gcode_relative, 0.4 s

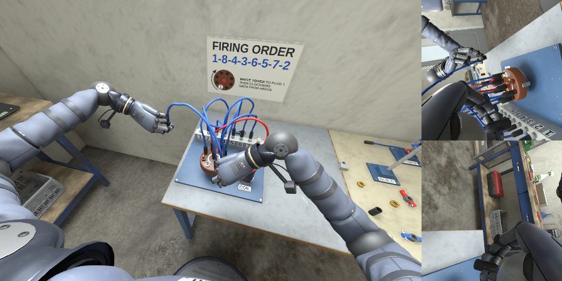R 392 46 164, 31 34 -89, -71 71 2, 10, tips 15 32 124, 24 57 126, 6 56 125, -10 42 56, -22 42 51. L 527 286 226, 65 -46 -61, 63 77 10, 10, tips 15 -31 124, 24 -57 126, 6 -56 125, -10 -43 55, -22 -42 51. Base. Camera 127 20 638, 65 16 -74, 24 -97 0

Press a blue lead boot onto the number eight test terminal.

T1 G91 G1 X29.5 Y-64.6 Z56.4 A4.4 B-6.6 C1.0 S0.0
T2 G91 G1 X-25.5 Y-37.8 Z35.5 A-3.0 B-0.2 C-8.9 S0.0
